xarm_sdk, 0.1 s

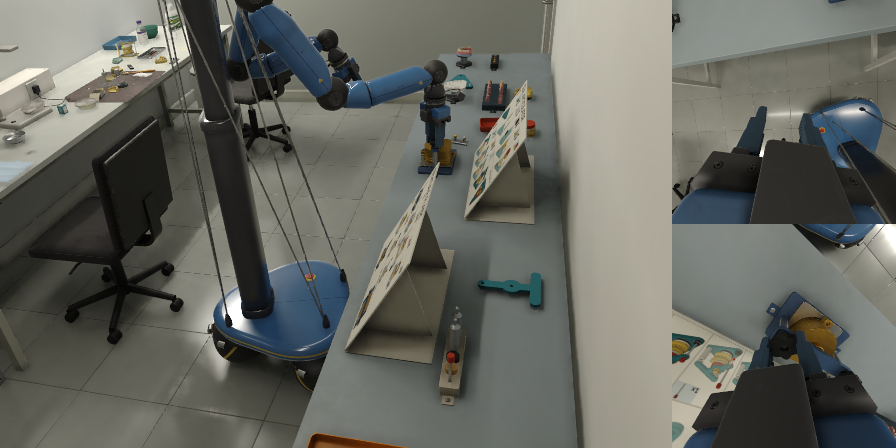R 567 -102 965, 0 0 -100, -50 87 0, 35. L 344 223 1019, 42 1 -91, -50 -83 -24, 48. Base. Camera 291 -1877 1823, -3 84 -54, 100 -2 -9
right.set_servo_cartesian([567.1, -101.8, 964.8, 179.9, 0.0, -150.1])
right.set_gripper_position(316)
left.set_servo_cartesian([344.2, 222.9, 1019.0, -165.2, -20.3, -36.4])
left.set_gripper_position(433)
base.move(0.0, 0.0, 0.0)

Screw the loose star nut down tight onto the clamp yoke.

right.set_servo_cartesian([567.3, -101.7, 964.6, 179.9, 0.0, -150.6])
right.set_gripper_position(406)
left.set_servo_cartesian([344.2, 222.6, 1019.3, -165.2, -20.3, -36.4])
base.move(0.0, -0.1, 0.0)
